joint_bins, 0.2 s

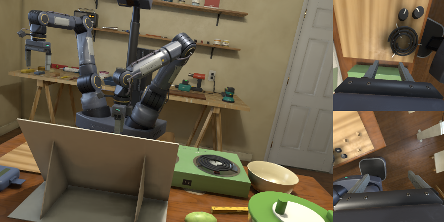R joints 1 -9 0 99 -20 89 -1, 322 -319 311, 0 0 -100, 1 -100 0, 110. L joints 22 21 36 112 -38 61 -38, 400 202 126, 0 1 -100, -95 -30 0, 56. Torso joints 432. Base. Camera 1312 705 502, -92 -31 -25, -35 93 14

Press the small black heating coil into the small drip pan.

128 128 128 128 128 128 128 255 108 147 124 130 115 120 155 131 128 128 128 128
